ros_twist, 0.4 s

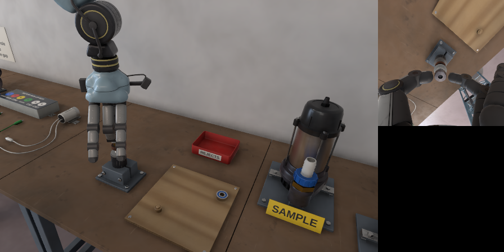R 490 -105 916, 0 0 -100, -80 -60 0, 32, tips 0 -29 157, 30 125 157, 0 26 160, -30 124 157. Camera 83 -557 1274, 76 42 -50, 50 -87 3

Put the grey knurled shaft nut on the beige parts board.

twist: {linear: {x: -0.001, y: 0.002, z: 0.001}, angular: {x: 0.00, y: 0.00, z: -1.88}}
gripper: {position: 0.032}
thumb: {thumb_x: 0.000, thumb_y: 0.000, thumb_z: 0.000}
index: {index_x: 0.000, index_y: 0.000, index_z: 0.000}
middle: {middle_x: 0.000, middle_y: 0.000, middle_z: 0.000}
ring: {ring_x: 0.000, ring_y: 0.000, ring_z: 0.000}
